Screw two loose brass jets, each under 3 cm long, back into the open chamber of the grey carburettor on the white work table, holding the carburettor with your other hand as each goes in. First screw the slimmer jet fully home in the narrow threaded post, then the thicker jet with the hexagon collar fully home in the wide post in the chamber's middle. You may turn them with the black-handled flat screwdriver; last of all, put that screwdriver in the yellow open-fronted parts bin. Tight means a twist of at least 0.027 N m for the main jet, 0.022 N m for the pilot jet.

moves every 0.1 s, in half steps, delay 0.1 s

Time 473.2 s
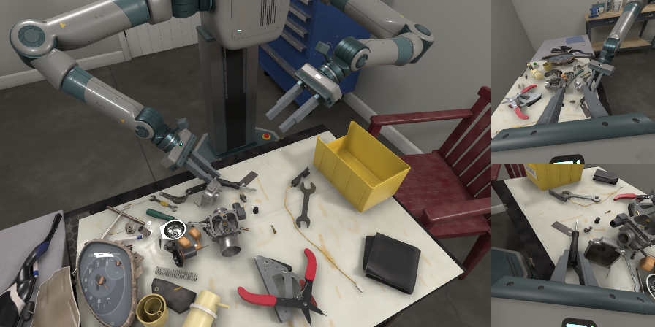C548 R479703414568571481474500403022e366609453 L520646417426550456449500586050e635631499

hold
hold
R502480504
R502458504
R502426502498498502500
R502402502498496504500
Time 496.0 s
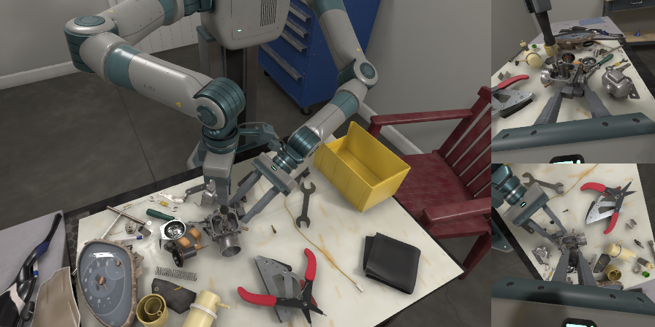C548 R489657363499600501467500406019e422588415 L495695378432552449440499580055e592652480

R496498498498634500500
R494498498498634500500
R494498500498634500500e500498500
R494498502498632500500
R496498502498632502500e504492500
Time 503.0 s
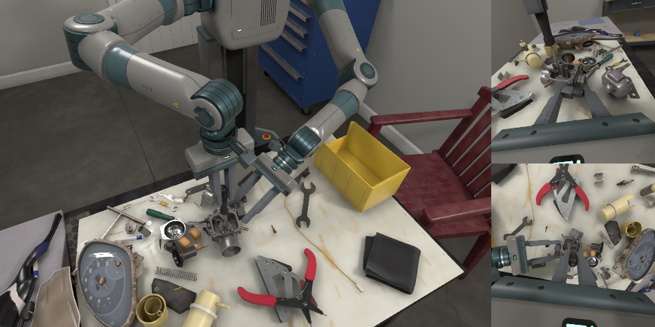C548 R488657362499600500405499468019e421587415 L495695378431552449440499580055e592652480

R494498500500630500500e504490500
R496498504498624500500
R496498504498588500500
hold
hold
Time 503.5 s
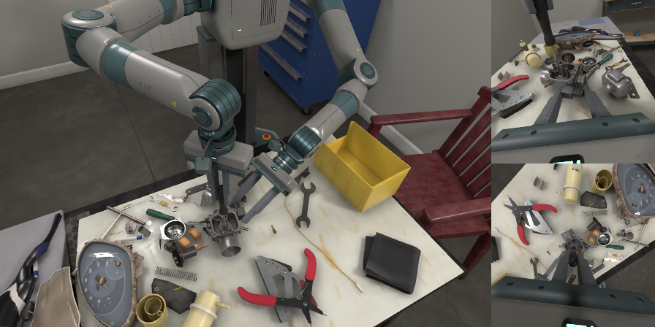C548 R487657362500600500409500542019e420585415 L495695378431552449440499580055e591652480

hold
hold
R502496500500496502500
R504492500500486502500
R504492502498460502500
R504492502498432500500
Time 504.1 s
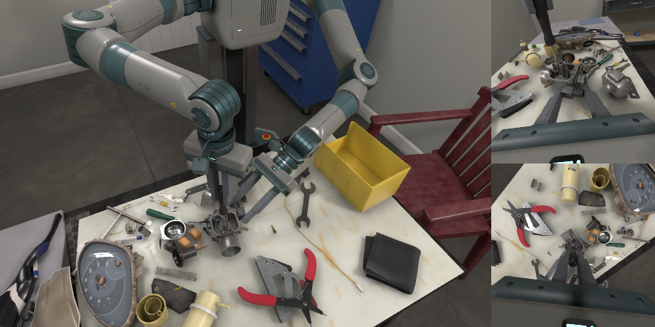C548 R487657362499600501408499538019e421585415 L495695378431552449440499580055e592652480

R502494504498406498500
R506496504500390500500e508508497
R506496502500382500500
R506496504500378500500e512504495
R504498504500378500500
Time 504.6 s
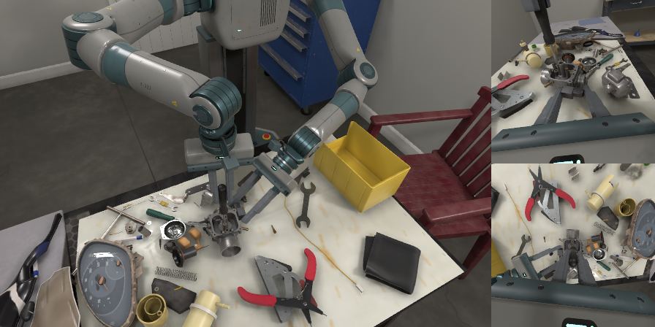C548 R488656362499600500406499467019e421587415 L495695378431552449440499580055e592652480

R504498506500378500500
R504498506500378500500e508506497
R504496506500378500500
R504496506500378500500
R501496510498378500500e504506496
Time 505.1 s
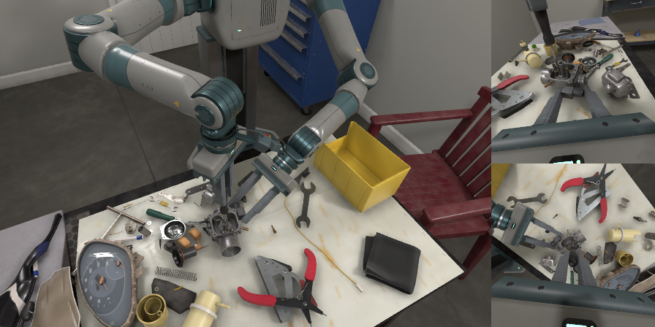C548 R489656363500600501468500405019e421588415 L495695378431552449440499580055e592652480

R501498510498380500500e502504498
R501496510498380500500e502504498
R500496506500378500500e506508496
R498498506500378500500
R498498506500378500500
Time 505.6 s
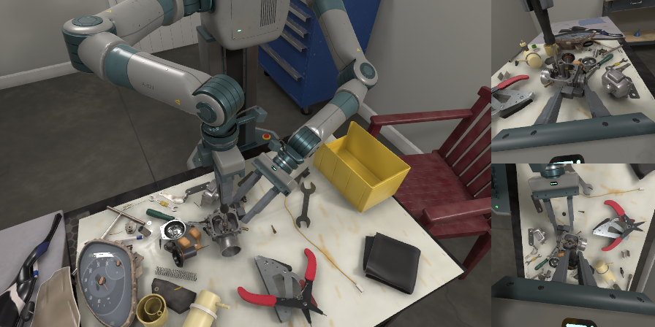C548 R489656364499600500554501416019e420589415 L495695378431552449440499580055e592652480

R498498506500384500500e500504500
R498498504500418500500
R498498504
R500500502500486500500
hold
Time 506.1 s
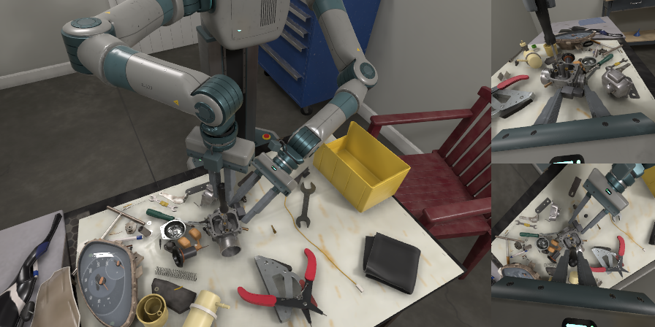C548 R488656364500600500593501464019e419589415 L495695378431552449440499580055e592652480

R504500502
R504498502
R504498502
R506498500
R504498500
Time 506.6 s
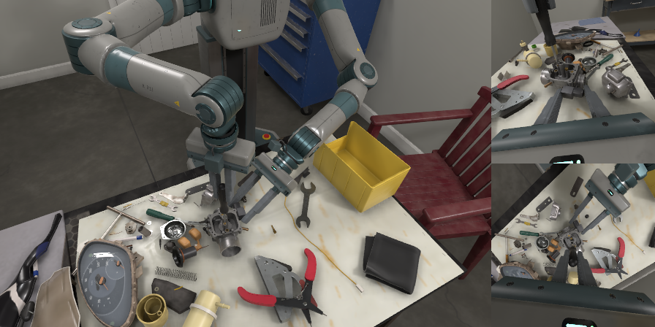C548 R488656364499600501594501465019e420589415 L495695378431552449440499580055e592652480

R502498502
R500498504498500498500 L500498504
R498496504
R498496504
R498496504
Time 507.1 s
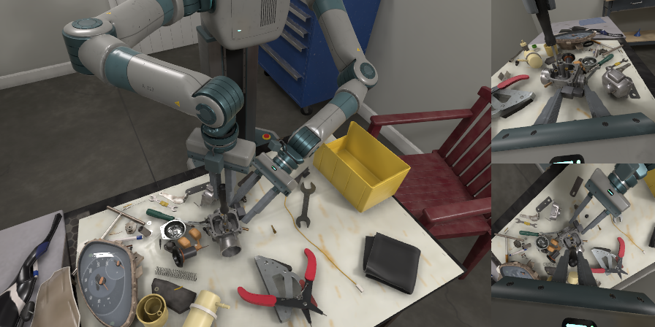C548 R488657364499600500594501465019e420589415 L495695378432552449440499580055e592652480

R498498506
R496498506
R498498504
R500498502
R502498502
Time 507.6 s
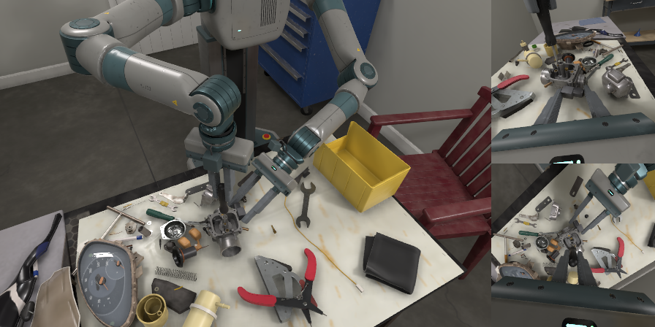C548 R488657364500600500594499465019e419590415 L495695378432552449440499580055e592652480

R502500502
R502500502500500502500
hold
hold
R500498502500516500500
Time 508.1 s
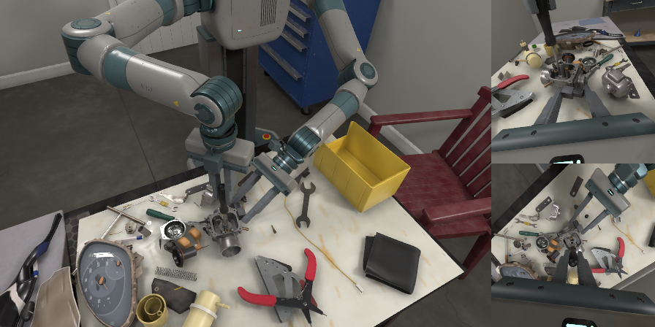C548 R488657364500600500594500465019e419590415 L495695378432552449440499580055e592652480

R502498502500536500500
R504498500500570502500
R506498500500600502500e514494497
R506498498500620502500
R504498500498628500500
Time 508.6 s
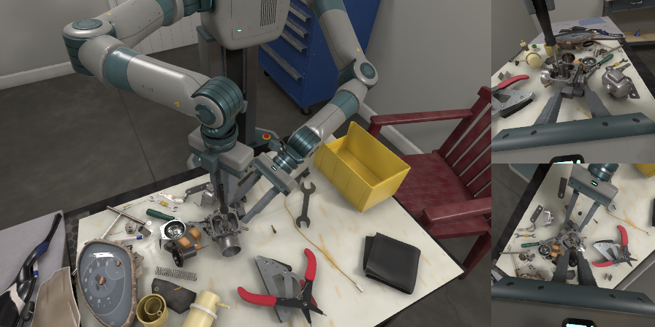C548 R489657364499600501570501429019e421589415 L495695378432552449440499580055e592652480

R502498498498630500500
R502498498498630500500e506500498
R500498496500630500500
R500498496500630500500e512492497
R500498498498630500500
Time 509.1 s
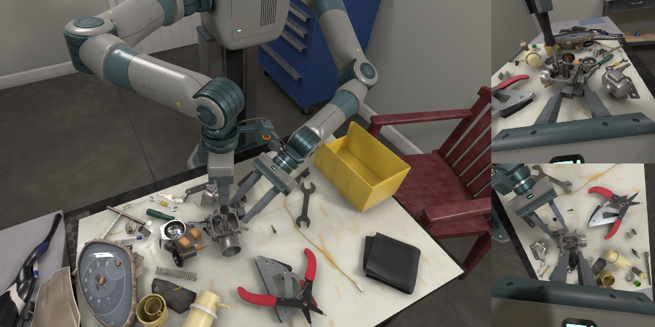C548 R489657363499600501482501402019e421588415 L495695378432552449440499580055e592652480

R498498498498630500500
R496498498498630500500e504496498
R494498498500630500500
R496498500498630502500
R496498502498630502500e504492500
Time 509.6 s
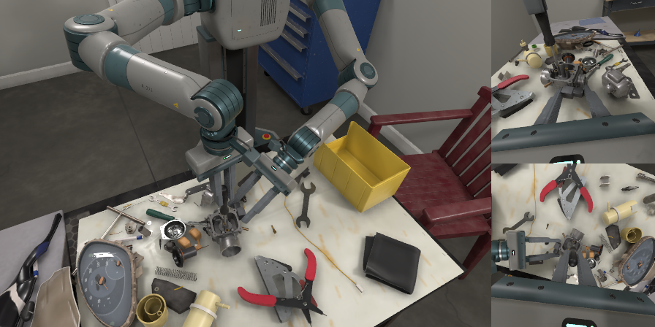C548 R488657362500600501409500459019e421587415 L495695378432552449440499580055e592652480

R496498502498630502500
R494498502500624500500
R496498502500588500500
hold
R500498502
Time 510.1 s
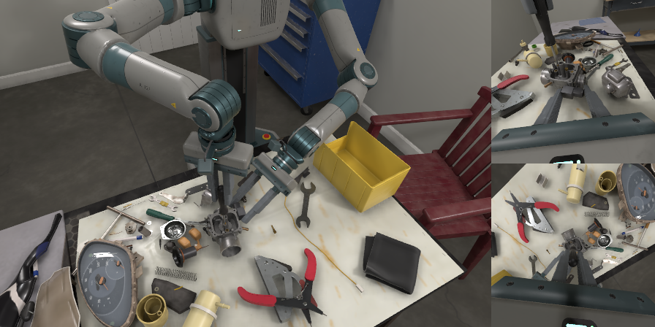C548 R487657362500600501408499540019e420586415 L495695378432552449440499580055e592652480

R502498502498504502500
hold
hold
hold
R500496502498494500500
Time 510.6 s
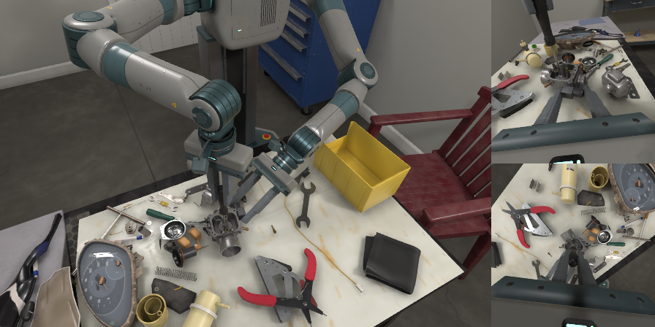C548 R487657362499600501410499543019e421586415 L495695378432552449440499580055e592652480

R500492502498484500500
R502492502498458500500
R504492500500432500500e512498497
R506494502500406500500e514500495
R506496502500390500500
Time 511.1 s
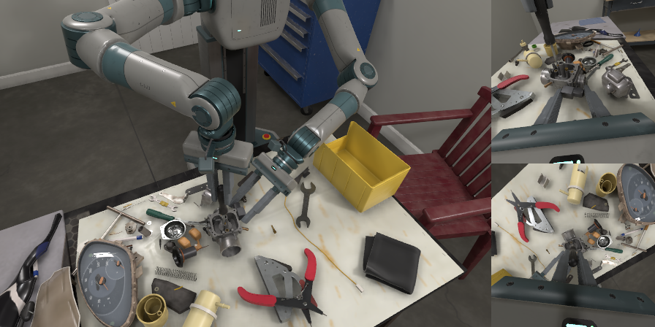C548 R487656362499600500402499517019e421586415 L495695378432552449440499580055e592652480

R506496504500382500500
R504498504500380500500e508508497
R506496504500378500500
R504498506498378500500
R503498508498378500500
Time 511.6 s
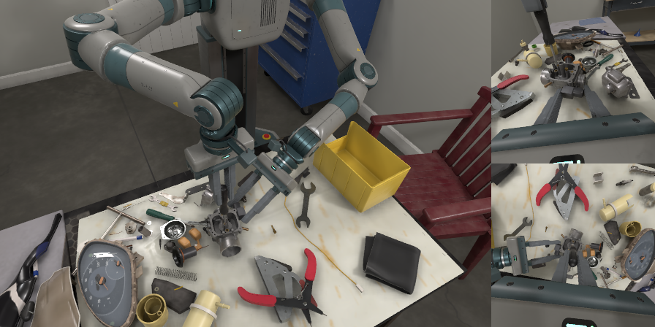C548 R489656362499600501423500436019e421587415 L495695378432552449440499580055e592652480

R502498506500378500500e504506498
R501498508500378500500
R503496508500378500500
R501496508500378500500
R502496506500378500500e502504500
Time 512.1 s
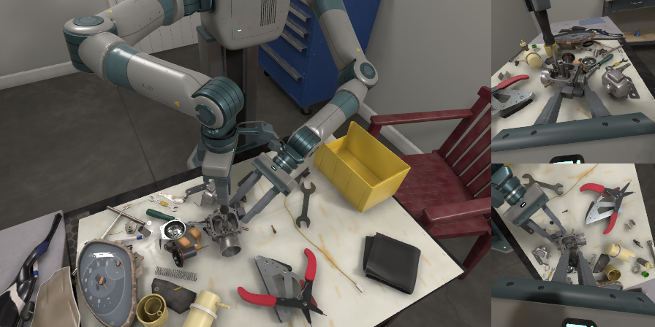C548 R489656363500600500504500400019e421589415 L495695378432552449440499580055e592652480

R500496506500378500500
R497498508498380500500
R497498508498380500500
R498498506500386500500e500508500
R498498506500418500500
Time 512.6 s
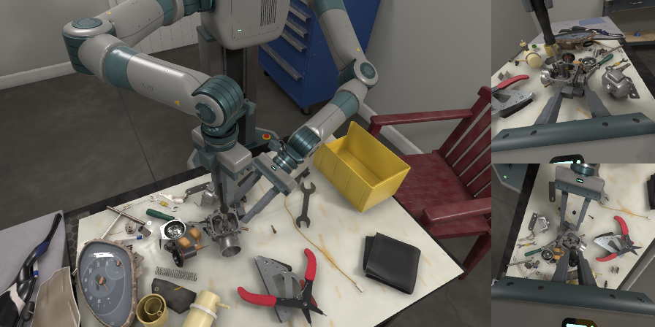C548 R488656364500600500580500440019e420590415 L495695378432552449440499580055e592652480

R498498504500456500500
hold
R500500502
R504500502
hold
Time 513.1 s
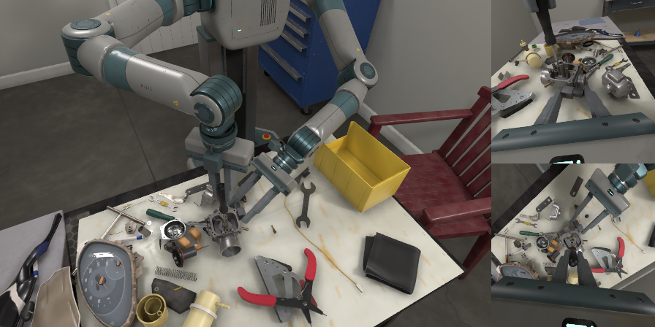C548 R488656364500600500594500465019e419590415 L495695378432552449440499580055e592652480

R506498502
hold
hold
R502496502
hold
